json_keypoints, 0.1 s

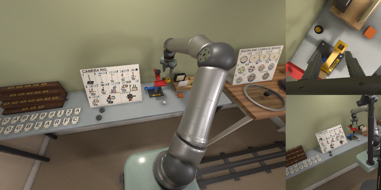R 636 -165 208, 11 -14 -99, -77 -64 0, 47. Base. Camera 9 137 721, 64 -11 -76, -17 -99 0
{"arm": {"points": [623.2, -148.6, 326.2, 661.7, -143.3, 207.8, 610.5, -186.3, 208.2]}, "base": [0.0, 0.0, 0.000]}

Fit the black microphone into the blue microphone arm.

{"arm": {"points": [639.7, -155.0, 302.4, 679.2, -145.5, 184.6, 635.7, -196.1, 184.9]}}
